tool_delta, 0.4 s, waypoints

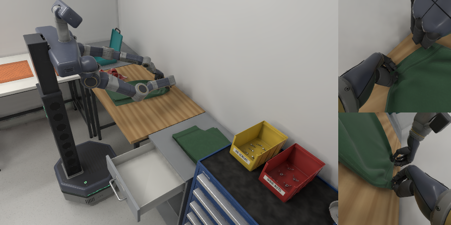R 70 1022 1553, 28 90 33, -46 -18 87, 0, tips 15 49 120, 22 59 126, 5 49 122, -13 50 122, -28 52 109. L -10 1041 1665, -2 100 2, -87 -1 -49, 2, tips 17 -45 119, 21 -60 123, 4 -64 124, -12 -64 122, -27 -66 110. Base. Camera 1857, 5 63 77, 100 -8 0

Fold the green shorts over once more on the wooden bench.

R500500500t505527483i498473488m500497498r500500500l500500500 L499503502499499500498t500495499i499507498m501505500r500505500l500505500 B500500500
